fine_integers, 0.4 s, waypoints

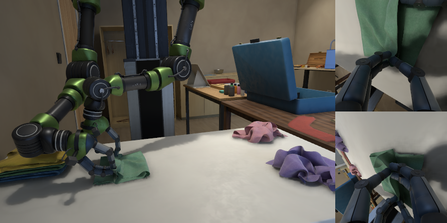R 456 -112 834, -12 67 -73, 1 -73 -68, 0, tips 0 -8 144, 12 4 145, -12 5 145. L 342 -128 835, -8 41 -91, 19 -89 -42, 0, tips 0 4 145, 12 -7 146, -12 -8 147. Base. Camera 1055 51 1149, -97 3 -24, 4 100 -4
45631,-11215,83417,-23915,-686,1425,0,0,-765,14383,1151,399,14536,-1152,469,14485,34184,-12752,83469,-26939,-2874,452,0,0,427,14451,1152,-742,14596,-1151,-840,14659,0,0,0

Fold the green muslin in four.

45689,-11180,83408,-24065,-695,1331,1249,0,-1768,14524,1151,1634,14678,-1152,1699,14645,34193,-12641,83424,-27012,-2942,439,1217,0,1753,14495,1152,-1701,14647,-1152,-1692,14603,52,-42,-3
